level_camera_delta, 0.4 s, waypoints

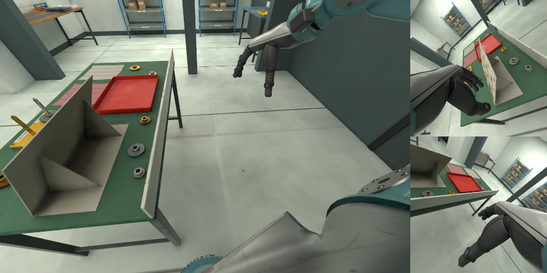R 125 193 377, -11 99 -5, -51 -1 86, 96, tips 15 -12 123, 23 106 124, 6 106 125. L -425 188 71, 0 100 0, 31 0 -95, 41, tips 15 -19 124, 24 -75 125, 6 -75 125. Base. Camera 525, 0 73 68, 100 0 0

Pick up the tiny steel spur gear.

R520531529484523520500t500500500i500500500m500500500 L500500500t500501500i500501500m500499500 B500500500
